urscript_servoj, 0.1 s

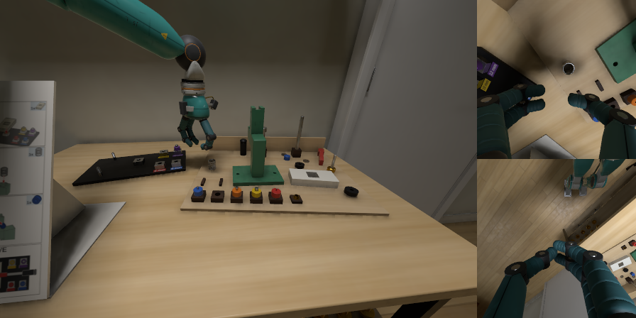R joints 98 92 -53 126 119 -102 -28, 332 -272 336, 0 1 -100, 0 100 1, 0, tips 0 -7 145, 12 3 146, -12 3 146. L joints 92 84 -98 96 -82 66 -64, 463 417 87, -1 3 -100, -4 -100 -3, 30, tips 0 24 130, 12 -23 131, -12 -23 131. Torso joints 465. Base. Head 37 26. Camera 180 55 265, 72 54 -44, 60 -80 0
servoj([1.7189, 1.5989, -0.9317, 2.1934, 2.0705, -1.7783, -0.4844]) # right
rq_move(255) # right
set_thumb([0.000, -0.007, 0.145]) # right
set_index([0.012, 0.003, 0.146]) # right
set_middle([-0.012, 0.003, 0.146]) # right
servoj([1.5980, 1.4734, -1.7029, 1.6719, -1.4355, 1.1497, -1.1103]) # left
rq_move(193) # left
set_thumb([0.000, 0.024, 0.130]) # left
set_index([0.012, -0.023, 0.131]) # left
set_middle([-0.012, -0.023, 0.131]) # left
set_torso([0.465])
set_base([0.000, 0.000, 0.0000])
set_head([0.6444, 0.4542])

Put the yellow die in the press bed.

servoj([1.7117, 1.5971, -0.9362, 2.1937, 2.0664, -1.7738, -0.4862]) # right
set_thumb([0.000, -0.006, 0.145]) # right
set_index([0.012, 0.002, 0.146]) # right
set_middle([-0.012, 0.002, 0.146]) # right
servoj([1.6117, 1.4275, -1.6894, 1.7858, -1.4707, 1.1550, -1.0833]) # left
rq_move(194) # left
set_torso([0.466])
set_base([0.000, 0.000, 0.0004])
